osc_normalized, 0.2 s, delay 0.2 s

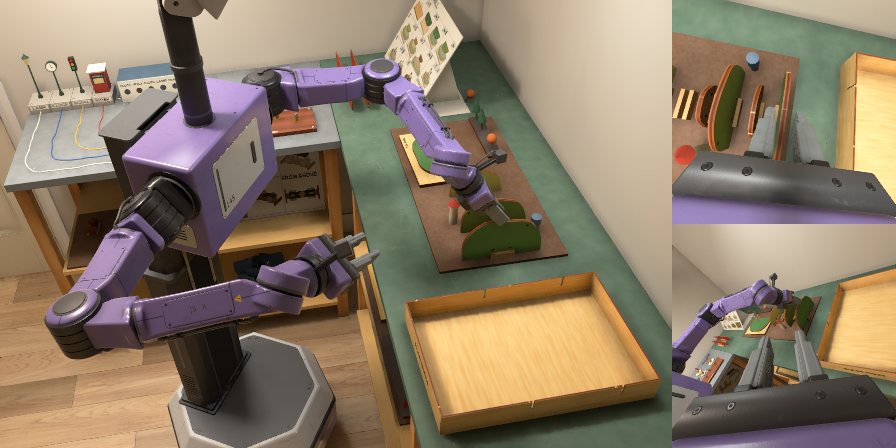R 504 -215 1215, 32 90 -30, 81 -42 -40, 30. L 674 206 993, 52 29 -80, 50 -87 0, 24. Base. Camera 832 -1014 2053, -32 67 -67, 92 38 -6

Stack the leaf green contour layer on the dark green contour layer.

[0.000, 0.000, 0.000, 0.000, 0.000, 0.000, 0.37, 0.041, 0.027, -0.062, 0.010, 0.009, 0.000, 0.49, 0.000, 0.000, 0.000]
